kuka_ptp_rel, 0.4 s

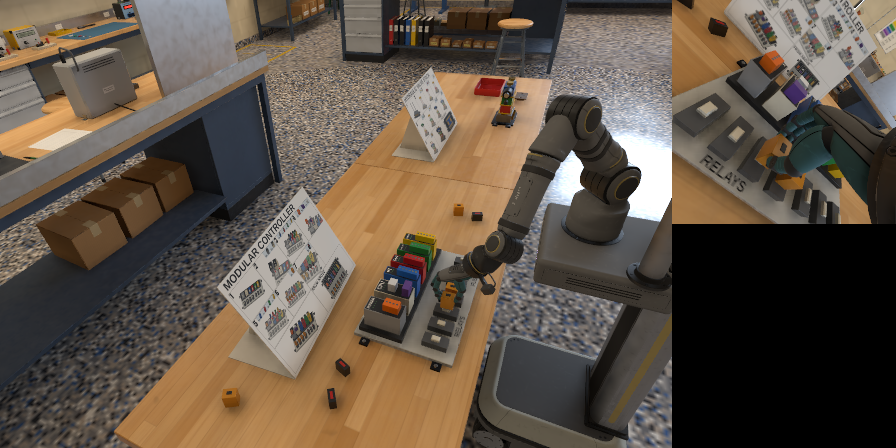R joints -42 35 19 112 -77 41 121, 361 333 81, -1 0 -100, 100 -2 -1, 26, tips 11 20 104, 17 58 105, 4 60 105. Torso joints 583. Base. Camera 234 1105 889, 39 -70 -60, -89 -44 -7

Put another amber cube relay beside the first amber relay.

PTP_REL {A1 -1.01, A2 2.82, A3 -1.19, A4 -0.68, A5 -2.60, A6 -0.69, A7 3.03}
GRIP(11.3)
SET_thumb({thumb_x 1.6, thumb_y 0.3, thumb_z -0.1})
